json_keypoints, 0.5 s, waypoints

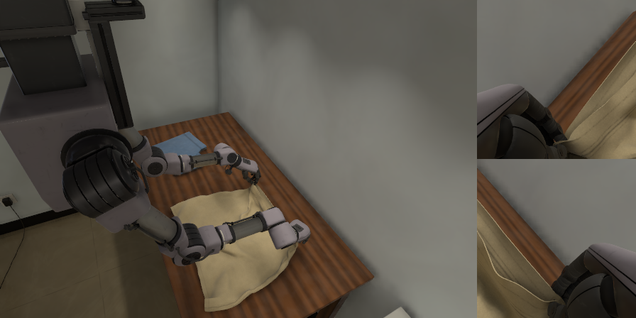R 601 -175 83, 17 7 -98, 91 38 18, 0, tips 15 49 120, 22 61 126, 5 58 125, -11 53 122, -29 54 109. L 598 167 83, 17 -7 -98, -91 36 -18, 0, tips 16 -47 121, 21 -58 125, 5 -57 125, -11 -51 122, -29 -53 109. Base. Camera 92 -641 1015, 36 68 -64, 90 -43 4
{"right": {"points": [581.0, -183.6, 200.6, 592.1, -179.0, 80.8, 610.3, -171.4, 84.4], "thumb": [15.5, 48.6, 120.0], "index": [21.7, 60.8, 125.9], "middle": [5.0, 58.3, 125.5], "ring": [-11.2, 52.5, 121.9], "little": [-29.4, 53.7, 109.5]}, "left": {"points": [578.3, 175.6, 201.2, 589.1, 171.0, 81.4, 607.4, 163.8, 85.0], "thumb": [15.9, -46.9, 121.2], "index": [21.4, -57.6, 125.1], "middle": [5.0, -57.1, 125.4], "ring": [-11.1, -51.2, 121.7], "little": [-29.2, -52.5, 109.3]}, "base": [0.0, 0.0, 0.000]}

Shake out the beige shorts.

{"right": {"points": [607.2, -180.9, 165.2, 610.5, -179.8, 44.8, 628.8, -172.1, 47.1], "thumb": [19.3, 66.7, 109.6], "index": [19.7, 40.9, 117.8], "middle": [5.0, 48.5, 120.9], "ring": [-11.4, 53.2, 121.9], "little": [-29.6, 53.6, 109.5]}, "left": {"points": [603.1, 172.5, 166.0, 606.6, 171.4, 45.6, 625.0, 164.1, 47.9], "thumb": [19.2, -69.0, 108.9], "index": [20.4, -39.7, 117.3], "middle": [5.0, -49.4, 120.9], "ring": [-11.3, -52.1, 121.7], "little": [-29.4, -52.5, 109.3]}, "base": [-0.4, 0.0, 0.000]}
